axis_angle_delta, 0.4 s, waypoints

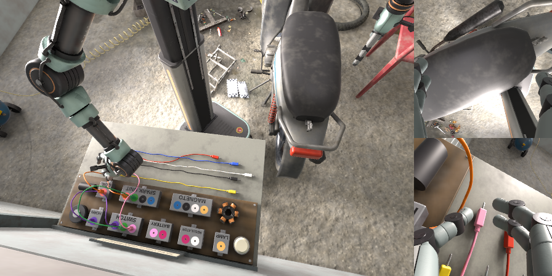R -34 -585 38, -67 -38 -64, -70 59 39, 23, tips 0 -21 146, 12 20 147, -12 20 146. L 502 326 221, 0 0 -100, 0 -100 0, 126, tips 0 75 145, 12 -74 147, -12 -74 147. Base. Camera 501 -447 844, -32 24 -91, 76 64 -10

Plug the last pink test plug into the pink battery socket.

right position: 0.1 0.1 -1.8; rotation: 0.33 -0.91 -0.26 0.2; gripper: 0.6; thumb: 0.0 1.0 0.0; index: 0.0 -1.0 0.0; middle: 0.0 -0.8 0.1
left position: 0.0 0.0 0.0; rotation: -0.76 0.65 -0.02 0.1
base: 0.0 0.0 0.0
